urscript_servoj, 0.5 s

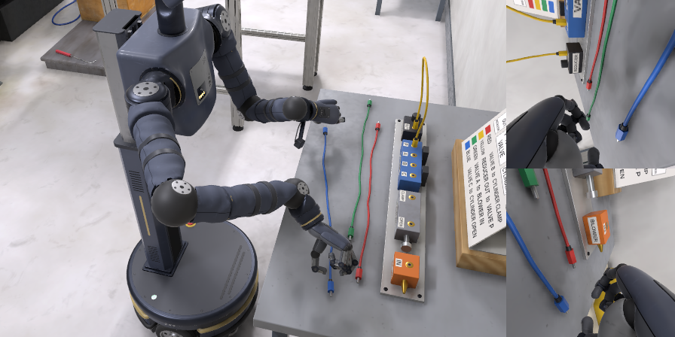R joints 89 60 -113 108 26 -69 48, 576 -393 55, 11 -63 -77, 99 17 0, 16, tips 17 25 106, 17 69 108, 6 43 74, -10 40 66, -21 39 59. L joints 18 6 -37 115 -51 -115 0, 455 216 58, -14 75 -64, -98 -18 0, 15, tips 17 -26 106, 17 -69 107, 6 -43 74, -10 -40 66, -21 -40 59. Torso joints 702. Base. Camera 596 -1118 1057, -21 71 -68, 96 27 -1
servoj([1.5603, 1.0465, -1.9693, 1.8764, 0.4484, -1.2030, 0.8359]) # right
rq_move(213) # right
set_thumb([0.017, 0.025, 0.106]) # right
set_index([0.017, 0.069, 0.108]) # right
set_middle([0.006, 0.043, 0.074]) # right
set_ring([-0.010, 0.040, 0.066]) # right
set_little([-0.021, 0.039, 0.059]) # right
servoj([0.3140, 0.0971, -0.6473, 2.0014, -0.8826, -2.0158, 0.0031]) # left
rq_move(215) # left
set_thumb([0.017, -0.026, 0.106]) # left
set_index([0.017, -0.069, 0.107]) # left
set_middle([0.006, -0.043, 0.074]) # left
set_ring([-0.010, -0.040, 0.066]) # left
set_little([-0.021, -0.040, 0.059]) # left
set_torso([0.702])
set_base([0.000, 0.000, 0.0000])

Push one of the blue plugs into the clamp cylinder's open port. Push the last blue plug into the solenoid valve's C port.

servoj([1.5023, 1.0195, -1.9827, 1.8414, 0.3808, -1.1857, 0.8663]) # right
rq_move(212) # right
set_middle([0.006, 0.044, 0.074]) # right
servoj([0.2754, 0.0980, -0.6470, 1.9525, -0.8818, -1.9684, 0.0698]) # left
rq_move(214) # left
set_thumb([0.018, -0.025, 0.106]) # left
set_index([0.018, -0.068, 0.107]) # left
set_middle([0.006, -0.044, 0.074]) # left
set_ring([-0.010, -0.040, 0.065]) # left
set_little([-0.022, -0.040, 0.059]) # left
set_base([0.000, 0.000, -0.0001])
